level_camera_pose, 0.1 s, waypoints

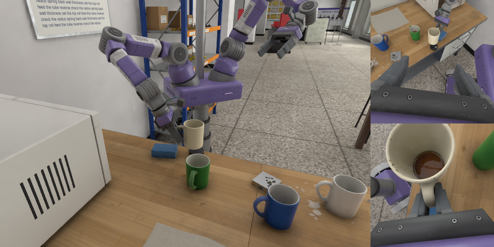R -24 436 759, 50 87 -2, -4 0 -100, 18. L 335 138 904, -69 63 -36, -40 8 91, 94. Camera 522, 0 44 90, 100 0 0
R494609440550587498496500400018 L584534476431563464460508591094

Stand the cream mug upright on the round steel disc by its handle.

R495610443551586498496500400000
